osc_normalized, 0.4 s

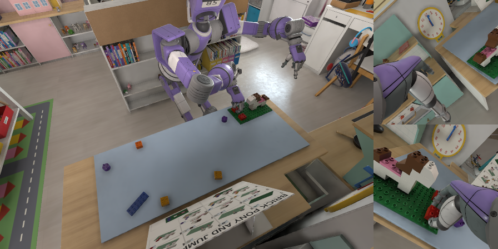R 416 -23 40, 2 -1 -100, 96 -28 2, 26, tips 15 26 124, 24 67 125, 6 67 125, -10 42 56. L 500 311 162, 0 0 -100, -90 43 0, 71, tips 15 12 123, 15 -104 124, 6 -44 74, -10 -41 66. Base. Camera 789 -665 753, -51 38 -77, 65 76 -5

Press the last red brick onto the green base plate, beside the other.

[-0.016, 0.003, -0.007, 0.000, 0.000, 0.000, 0.78, 0.000, 0.000, 0.000, 0.000, 0.000, 0.000, 0.000, 0.000, 0.000, 0.000, 0.000, 0.000, 0.000, 0.000, 0.000, 0.000, 0.000, 0.000, -0.48, 0.000, 0.000, 0.000, 0.000, 0.000, 0.000, 0.000, 0.000, 0.000, 0.000, 0.000, 0.000, 0.000, 0.000, 0.000]
